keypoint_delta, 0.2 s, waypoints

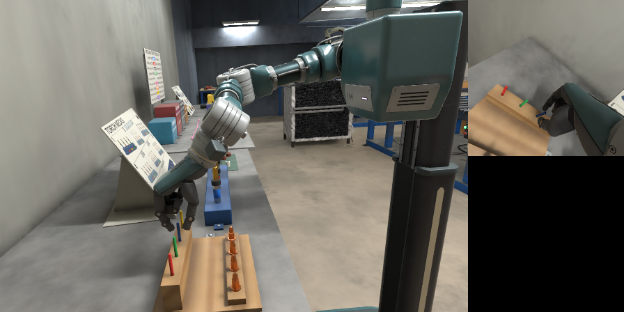R -125 285 500, 0 100 -1, -100 0 -6, 6, tips 15 32 124, 16 62 125, 6 44 74, -10 40 66, -21 39 60. Base. Camera 1180, -2 29 96, 100 5 0

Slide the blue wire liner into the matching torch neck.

R499504499497500500506500501t500505500i500497500m500500500l500500500 B500500500
